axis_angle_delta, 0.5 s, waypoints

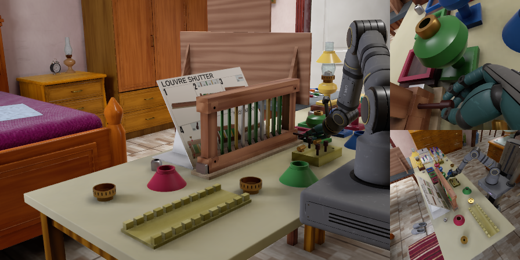R 465 -410 46, 92 11 -37, -11 -86 -51, 7, tips 12 29 104, 21 49 106, 5 49 105. Base. Camera -262 1007 479, 64 -72 -25, -75 -66 -3

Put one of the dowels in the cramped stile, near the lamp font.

position: 0.7 0.1 0.0; rotation: -0.22 -0.47 0.86 0.1; gripper: 0.0; thumb: 0.4 1.7 -0.6; index: -0.3 -1.0 -0.4; middle: -0.1 -0.7 -0.3
base: 0.0 0.0 0.0
